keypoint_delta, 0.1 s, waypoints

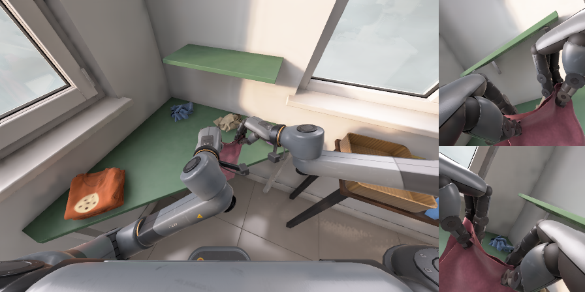R 71 392 361, -44 87 25, -49 -46 75, 0, tips 16 35 124, 24 49 125, 6 50 125, -13 47 121. L -6 388 331, 12 87 49, 10 48 -87, 0, tips 17 -40 124, 24 -54 126, 6 -51 127, -13 -48 121. Base. Head 0 50. Camera 1406, 0 77 64, 100 0 0

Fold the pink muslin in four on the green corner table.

R492504520500500502500499501t504532486i499482492m500490495r500500500 L492505520500499501500499501t504469485i498520491m500513493r500500500 B499500500 E502500
